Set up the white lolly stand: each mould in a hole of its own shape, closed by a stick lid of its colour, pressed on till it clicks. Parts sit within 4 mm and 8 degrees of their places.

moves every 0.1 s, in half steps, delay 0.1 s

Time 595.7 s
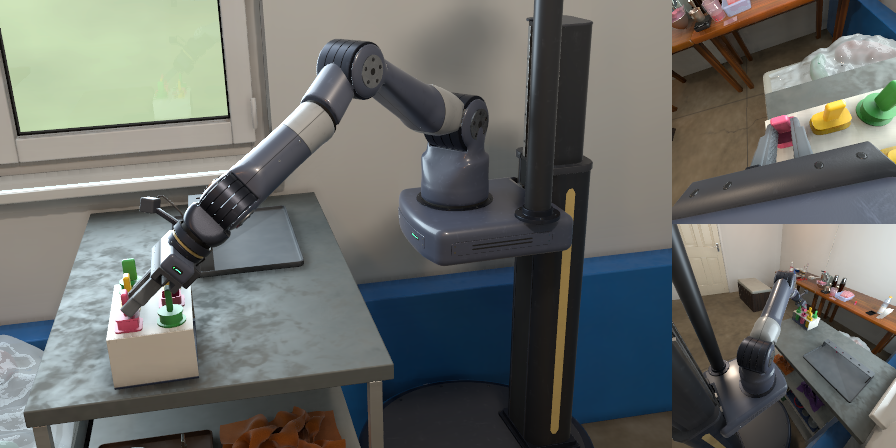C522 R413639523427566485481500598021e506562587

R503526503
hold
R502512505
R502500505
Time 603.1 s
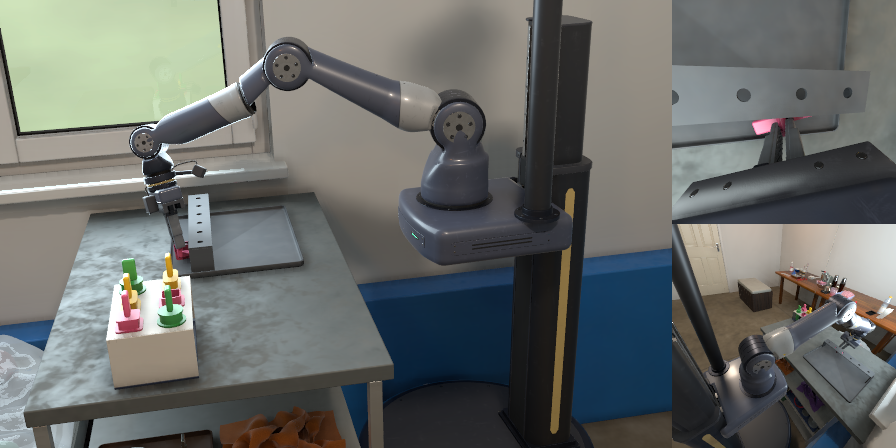C522 R411663638520596480543473414008e475570649

hold
R504492502502506501500
R506486502504510502500
R502486501506510502500
R497488501506510502500
R497488501504510502500
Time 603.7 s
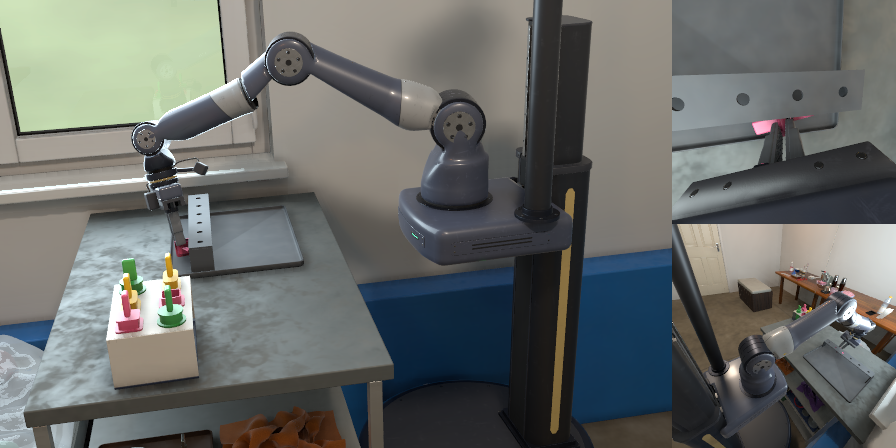C522 R411661638518597482538476411008e476567648

R497488501504510502500
R496490500504504502500
R494492498503498503500
R493492497506496502500
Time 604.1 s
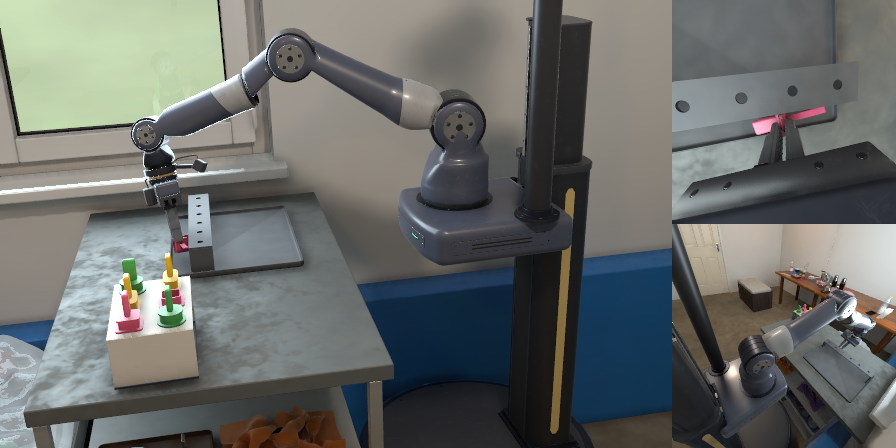C522 R410659638516597483533479408008e477565648

R492492499506498502500
R494492500504498502500
R496492500504496502500
hold
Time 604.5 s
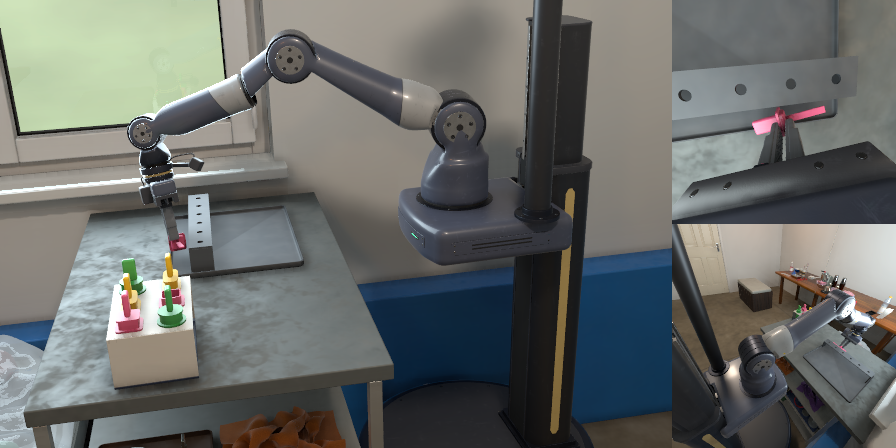C522 R408657638515598487535483408008e477566647

R500498500
hold
hold
hold
R502470501
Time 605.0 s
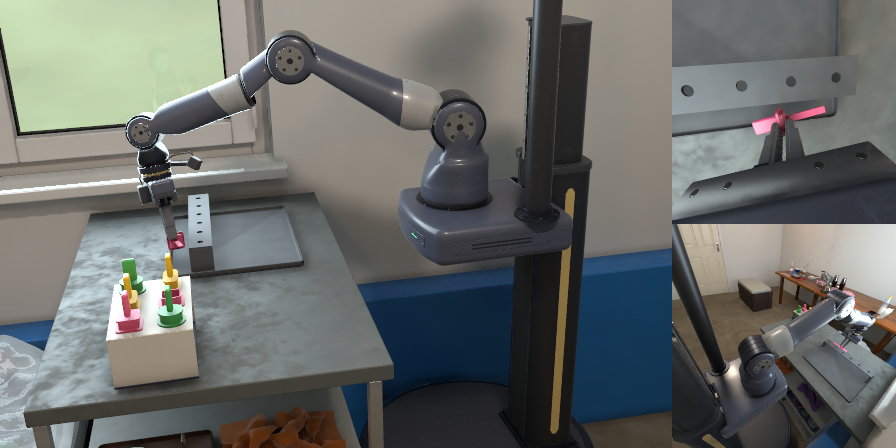C522 R407657638515598488537484408008e476566646

R502436501
R500408500499496502500
R503398499499488502500
R514402497503468503500
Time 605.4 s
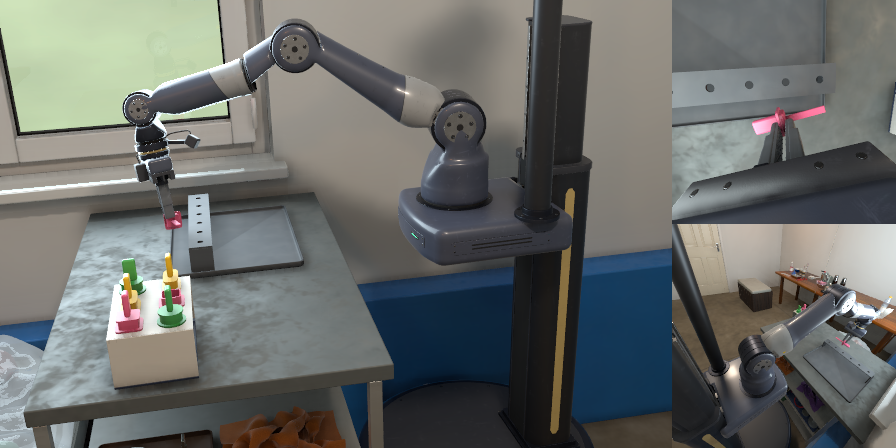C522 R407642638514598488539484409008e479560646

R528418496507448505500
R537448494507434505500
R541480495507426503500
R544506499508424501500
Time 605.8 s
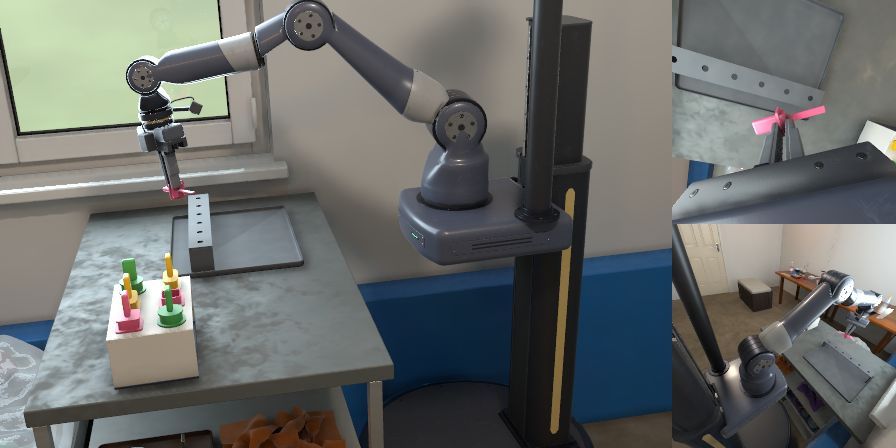C522 R413627637513599498573489432008e486549644

R544516499508424501500
R548520500507424499500
R548522500508424497500
R549522503506424496500
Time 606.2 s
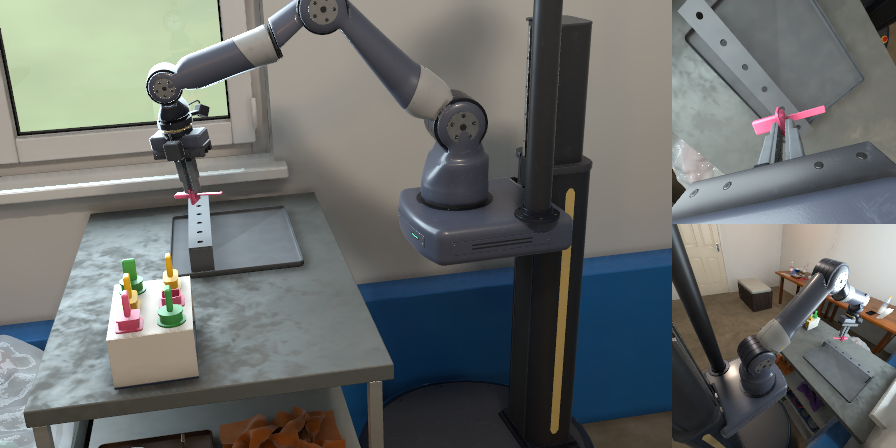C522 R423631636511599511598491483008e493542640

R551520502507424494500
R553518502508424492500
R555518503508422490500
R554518505506424490500
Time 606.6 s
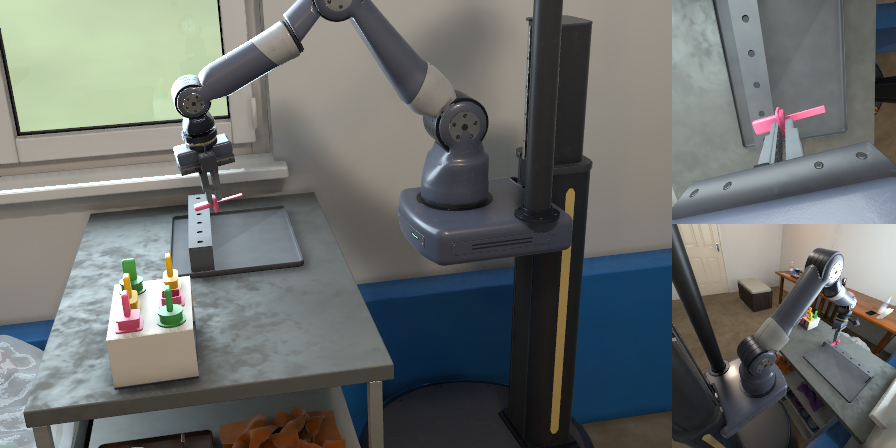C522 R434636636506597522591486539008e500535637

R555516503507424488500
R557516504507426488500
R557522504508426486500
R554542505506428485500
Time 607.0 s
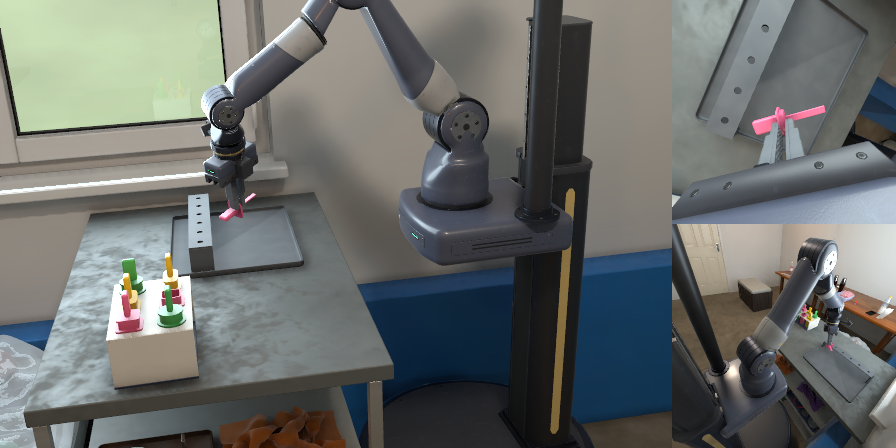C522 R446641637500596529553475581008e507530636

R546562504505438487500
R531574504504462491500
R516574502502484496500
R506558500
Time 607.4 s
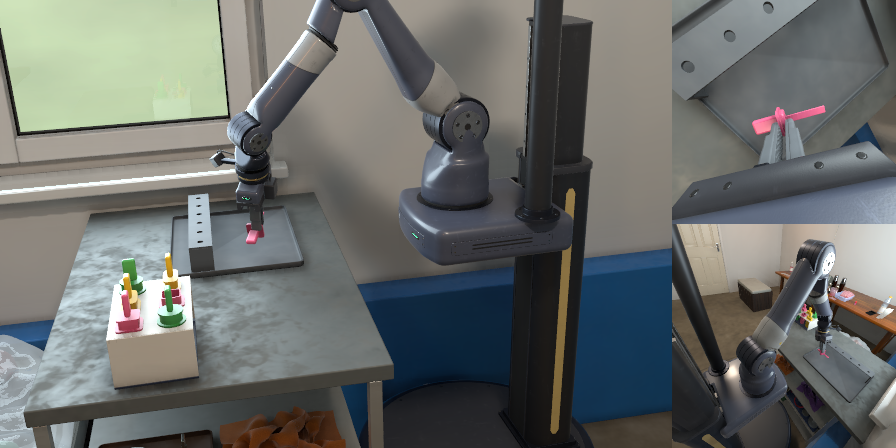C522 R454655638497595532517469594008e506531633

R502536501
R502518501
R502506501
R502502501
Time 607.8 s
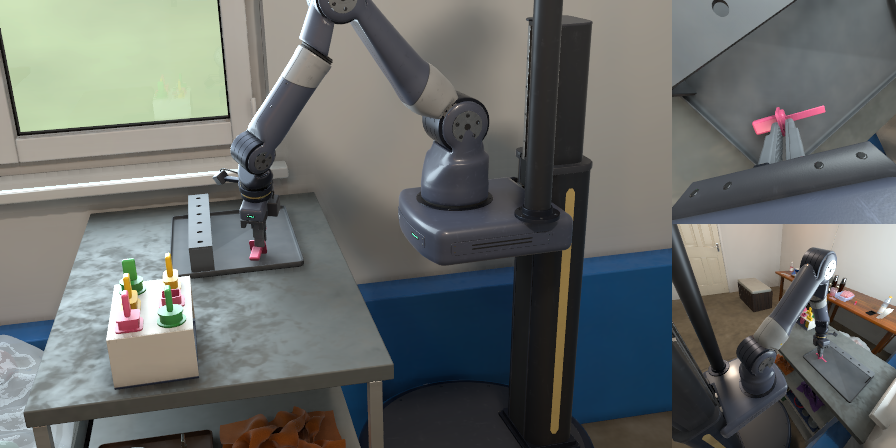C522 R454662638496595532516469594008e500536631

hold
hold
hold
R499498502500500500530
hold
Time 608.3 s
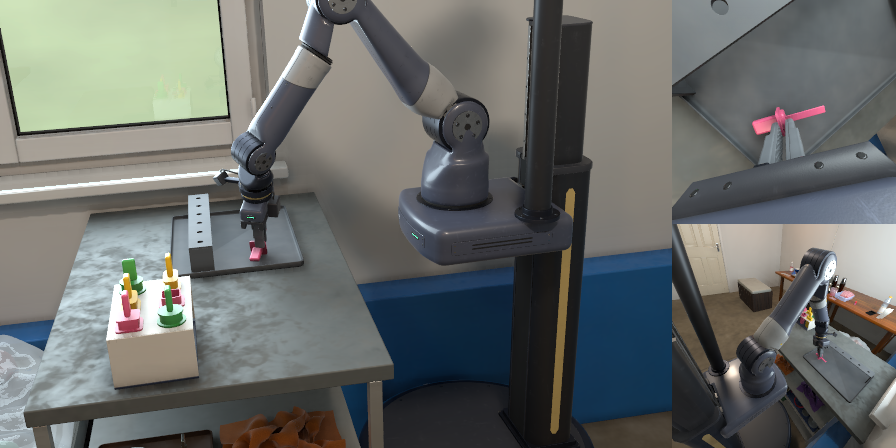C522 R454662638496595532516469594008e500536631

hold
hold
hold
hold
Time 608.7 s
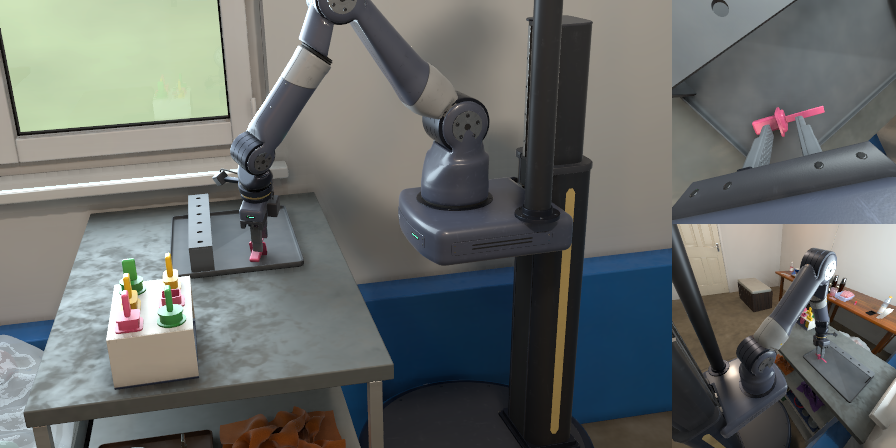C522 R454662638496595532516469594038e500536631

R503488497500498500500
R504466491501496498500
R501462487506486492500
R496480488512470481500
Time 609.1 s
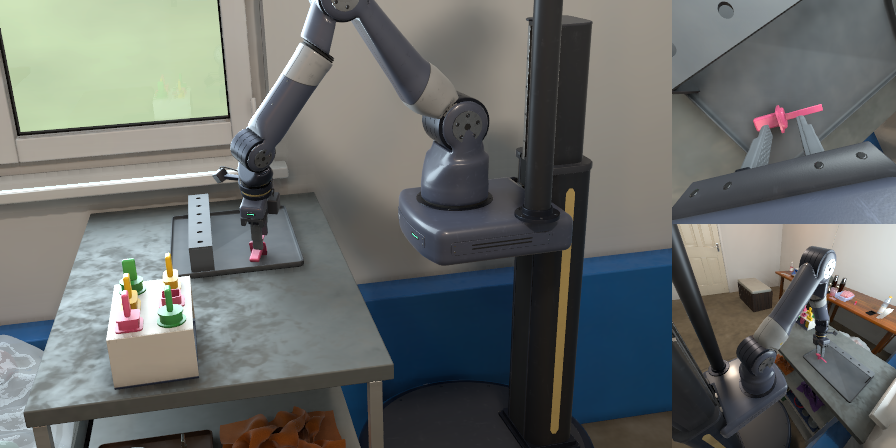C522 R454661637496595532515469594038e502534631

R495502491519458471500
R494510493523452466500
R495510491522448463500
R495508491522448462500
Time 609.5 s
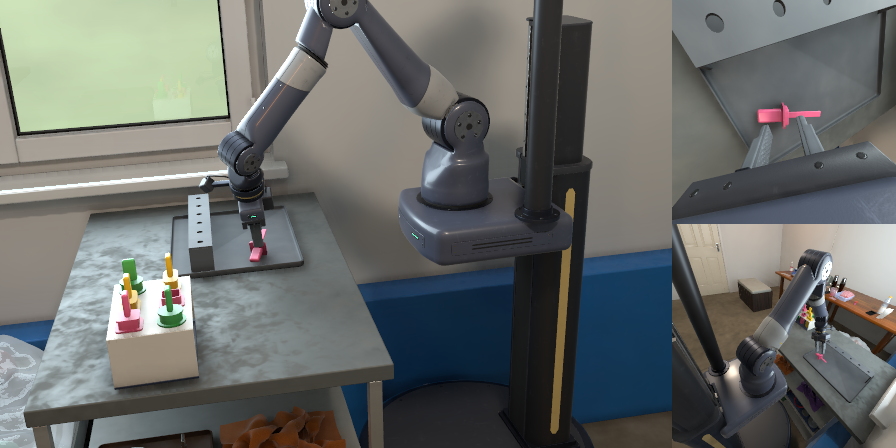C522 R453658634504590544480458588038e499539626

R496508490523450460500
R495506487522452457500
R495504487521452455500
R497502486521454455500
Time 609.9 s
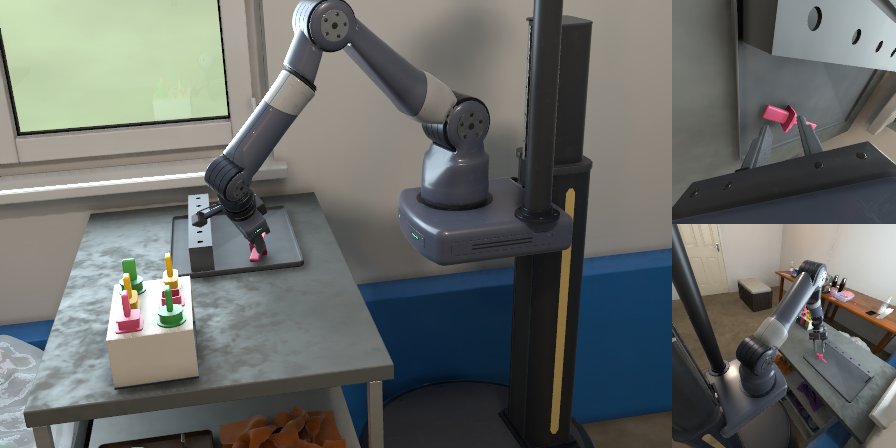C522 R452659632510579561437458565038e494548618

R498500484524458453500
R499498482524460452500
R499498480521464455500
R501498483517472459500
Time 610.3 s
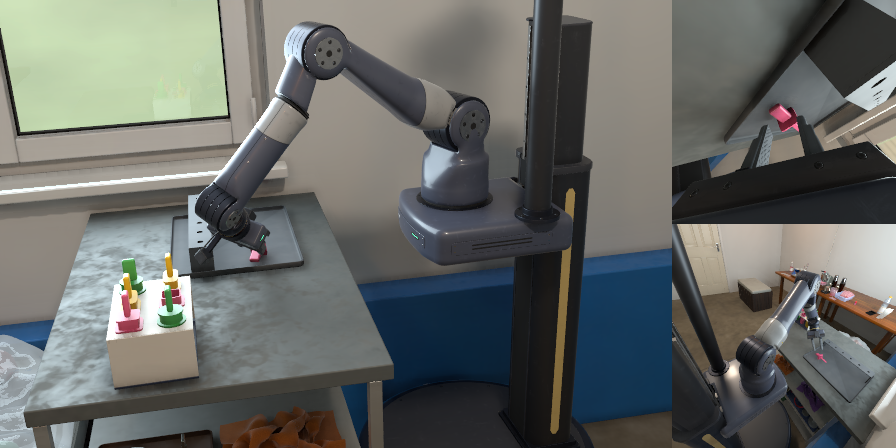C522 R451660628513565575411475538038e490559609

R501500492512480470500
R504506502509488482500
R504508506505496493500
R503506508501498498500
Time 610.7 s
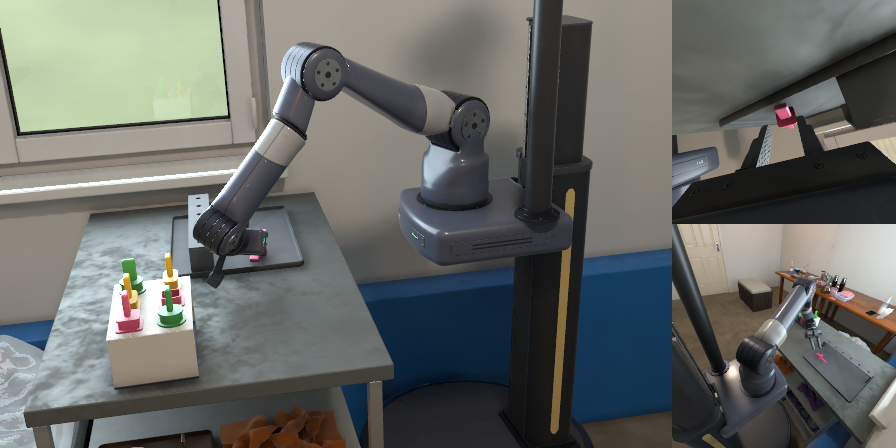C522 R451660625514551585401499517038e489566604

R502502505
hold
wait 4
R501498503
R500498504
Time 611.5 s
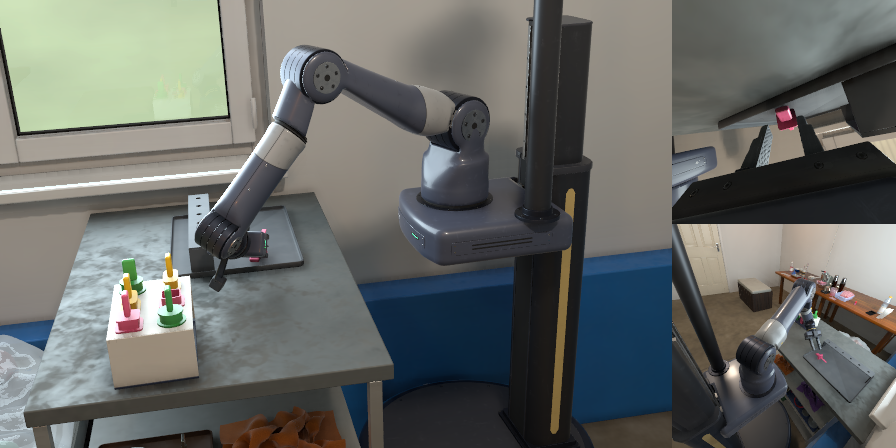C522 R451661626514550585401500516038e489567604

hold
hold
hold
R504512521
R508524542
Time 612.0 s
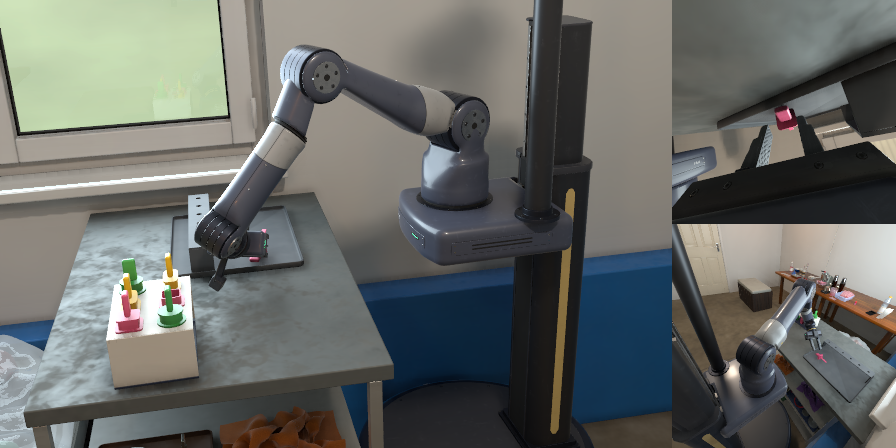C522 R451661626514550585401499516038e489567604

R510524545
R508516534
R505508519
hold
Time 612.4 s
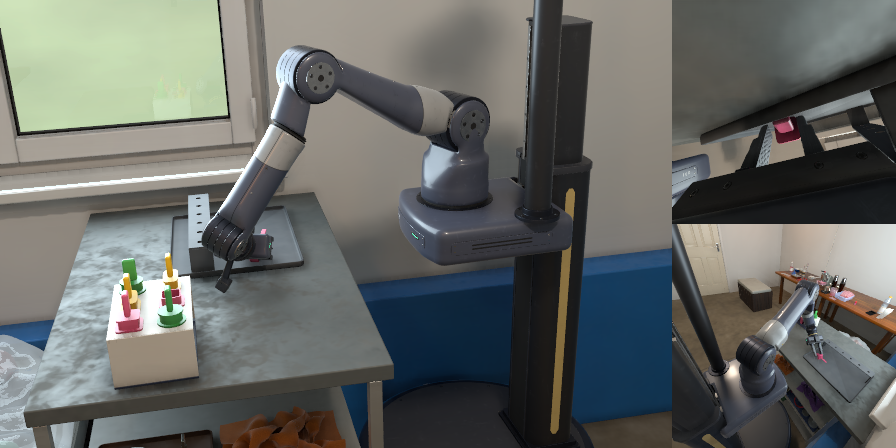C522 R452666634514550585401500516038e487568607

hold
R502498501500500500462
hold
hold
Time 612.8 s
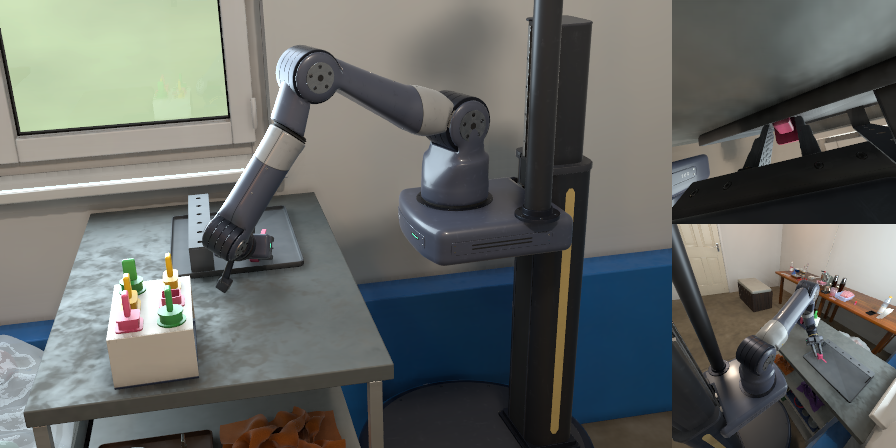C522 R452666635514550585401500516029e486568608

hold
hold
hold
R500496500
R500472500
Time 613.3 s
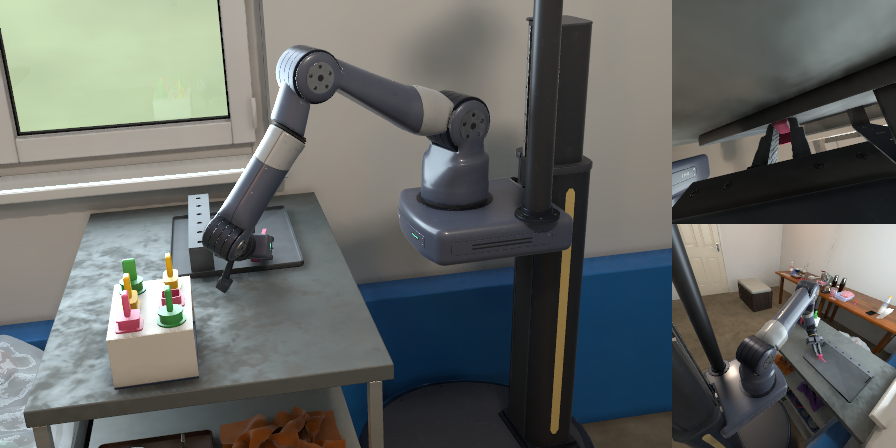C522 R452666635514550585401500516019e486568608

R498444499499500502500
R492420492497500507500
R484410481493502517500
R474416463488502534500
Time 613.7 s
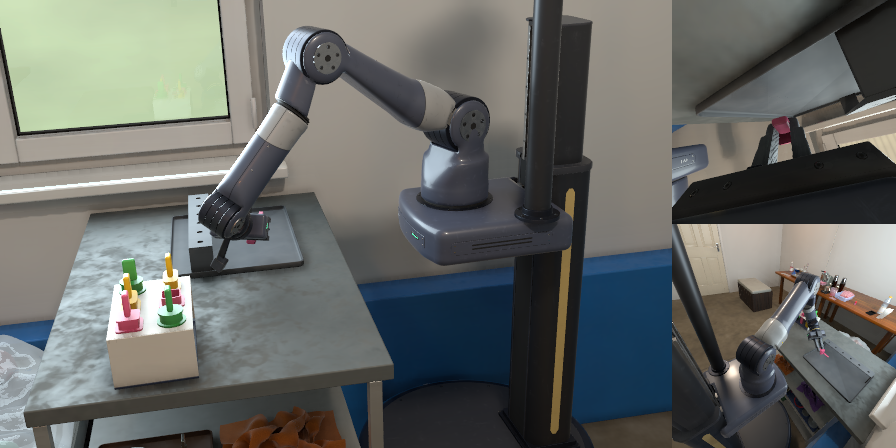C522 R451655634512552585401497516019e490559609

R464428446482504549500
R458450435475506555500
R452468426470508557500
R454476418466510557500
